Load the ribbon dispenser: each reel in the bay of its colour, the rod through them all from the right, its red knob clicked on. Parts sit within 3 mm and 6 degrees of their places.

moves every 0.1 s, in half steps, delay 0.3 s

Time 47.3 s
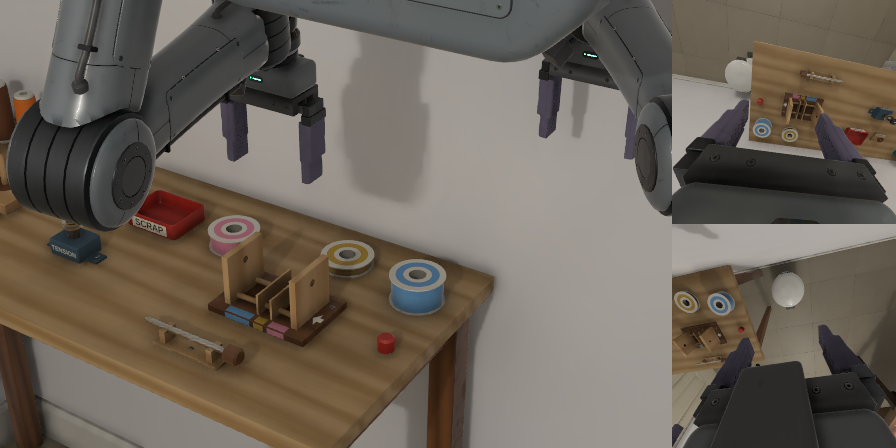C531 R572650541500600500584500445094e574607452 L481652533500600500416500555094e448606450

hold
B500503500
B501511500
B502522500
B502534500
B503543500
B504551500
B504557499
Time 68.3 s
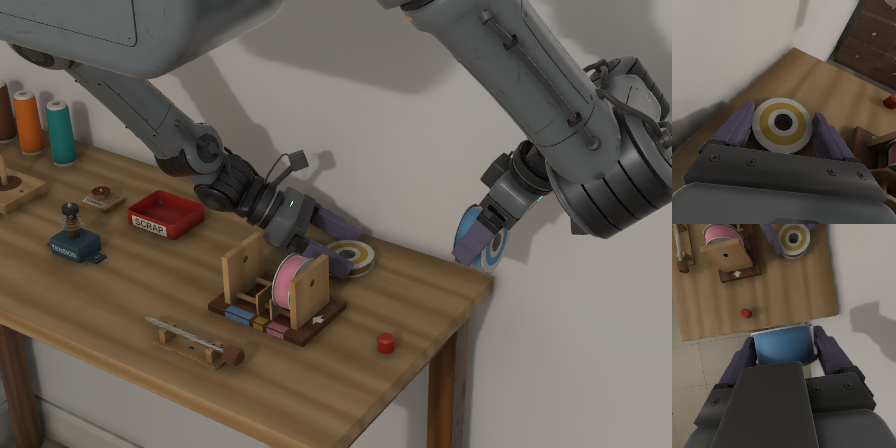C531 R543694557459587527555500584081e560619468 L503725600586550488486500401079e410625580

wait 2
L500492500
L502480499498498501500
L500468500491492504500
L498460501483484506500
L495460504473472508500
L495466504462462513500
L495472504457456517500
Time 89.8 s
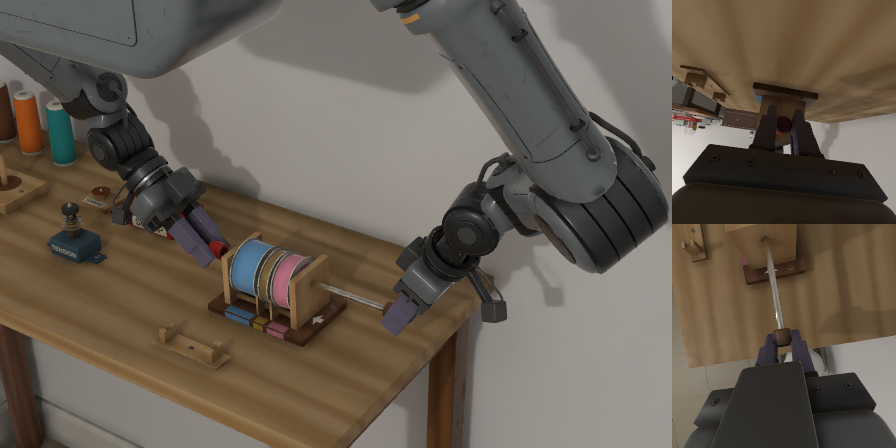C531 R515716546458586528556500583023e555623460 L455716586564564458555500583023e371610588

R452498531 L500498500
R458500529
R461500526 L500500500
R467500521 L506500498
R474500516 L510500494
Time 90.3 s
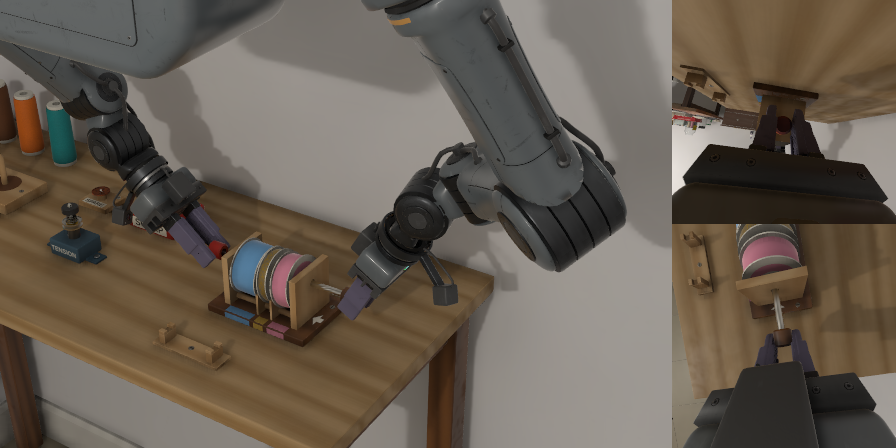C531 R502716555458587528556500583023e548628468 L455716585564564458555500583023e371610588

R482498514 L515500490
R487498509 L517500487
R493500505 L518500486
R494500502 L519500488
R493500505 L519500488
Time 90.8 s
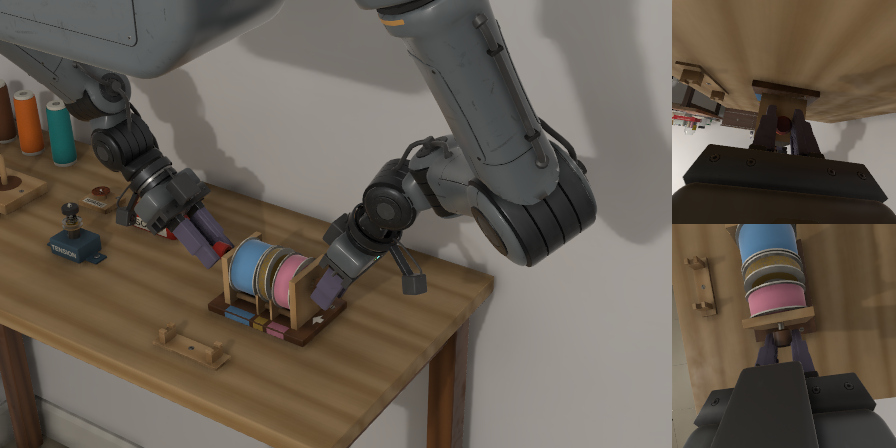C531 R493716560458587528556500583023e543630473 L457716584564564458555500583023e372611588

R490498508 L515500490
R488498509 L517500487
R485498510 L518500486
L518498486
hold
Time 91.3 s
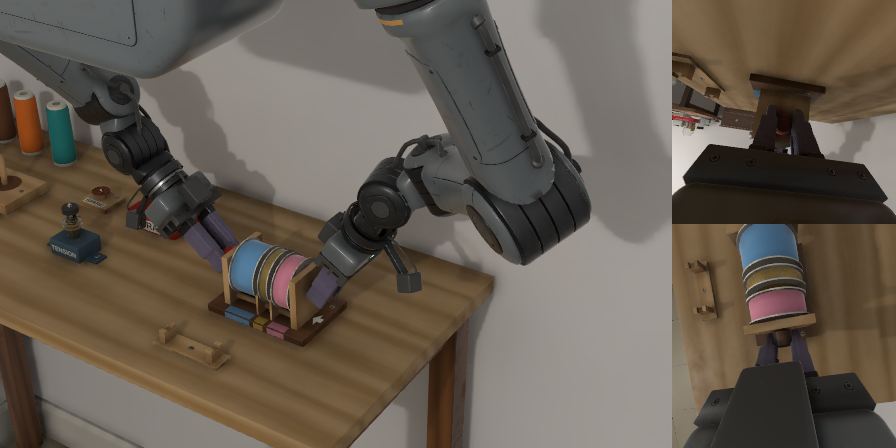C531 R492716561459587528555500583023e542630474 L461716582564565458555500583023e373612587

R487498509 L513498491
R490498506 L510498492
R494498502 L505498496
R500498500 L501498497
R504500499 L498500501
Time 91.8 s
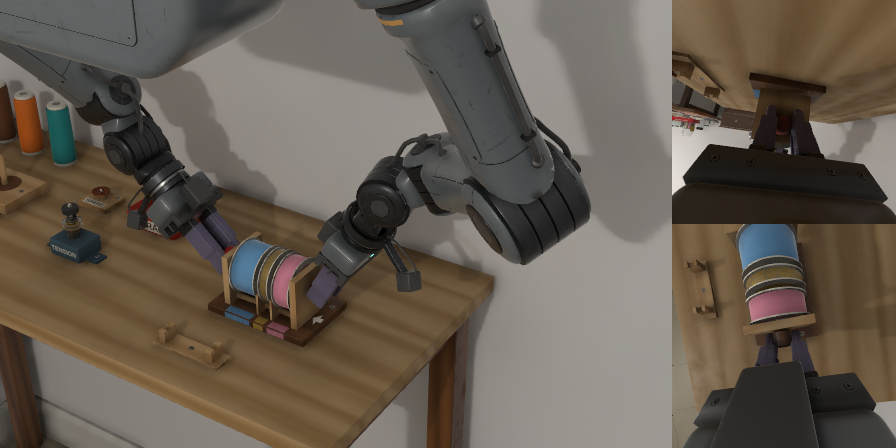C531 R492716561459587527555500583023e542630474 L461716582563565458555500583023e373612587

R506500498 L494500502
hold
hold
hold
R506500498500500500524 L495502504500500500524
